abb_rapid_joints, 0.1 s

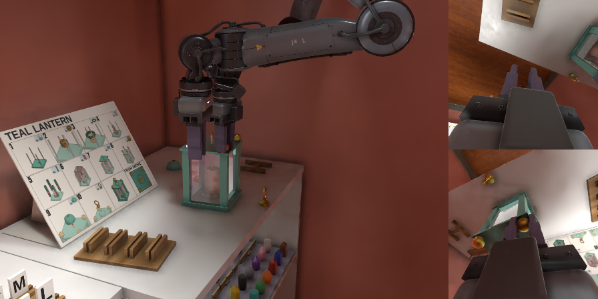R joints 15 3 -61 81 -74 -75 -36, 238 60 187, 0 0 -100, 17 98 0, 24. L joints -38 -5 4 125 27 -87 -21, 201 290 244, 0 0 -100, 22 -98 0, 24. Torso joints 786. Base. Camera -208 1074 522, 39 -87 -30, -91 -40 0
T_ROB_R: MoveAbsJ [14.6,2.5,-61.2,81.2,-73.9,-75.5,-36.2], vmax, fine, tool0;
T_ROB_R: g_MoveTo 23.7;
T_ROB_L: MoveAbsJ [-37.9,-5.1,3.9,125.2,27.2,-86.7,-20.7], vmax, fine, tool0;
T_ROB_L: g_MoveTo 23.8;
Set_torso [785.9];
Set_base [0.0,0.0,0.0];

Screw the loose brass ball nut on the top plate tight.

T_ROB_R: MoveAbsJ [13.0,2.3,-59.4,81.6,-72.4,-77.0,-32.8], vmax, fine, tool0;
T_ROB_R: g_MoveTo 13.7;
Set_base [0.1,0.1,0.0];
